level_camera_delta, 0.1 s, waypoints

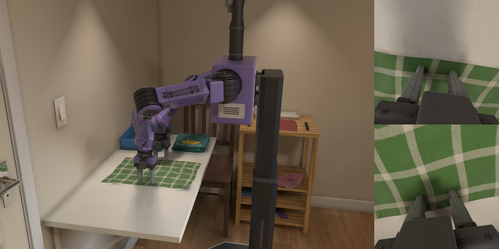R -140 732 1669, 0 100 0, -98 0 22, 46. L -191 732 1431, 0 100 0, -98 0 22, 46. Base. Camera 1526, 0 31 95, 100 0 0

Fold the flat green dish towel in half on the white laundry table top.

R500505500500500499495 L500504500500500500494 B500500500
